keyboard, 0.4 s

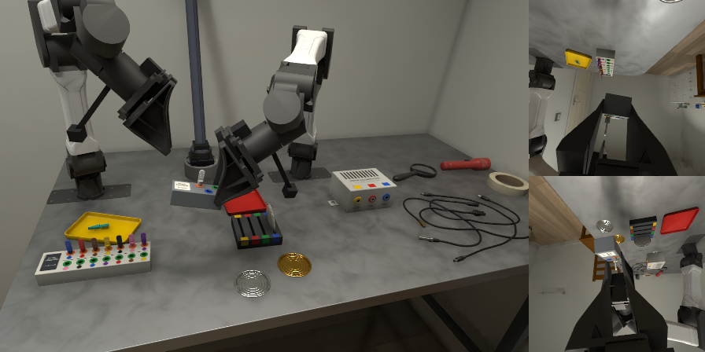R -156 253 546, 72 70 1, -16 15 98, 26. L -61 341 540, -81 54 -23, 23 -7 -97, 40. Camera 515, 3 48 88, 100 -6 0

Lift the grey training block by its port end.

R> d26 r5 w2 q3 j1 L> d6 r5 w3 k1 e1 x10
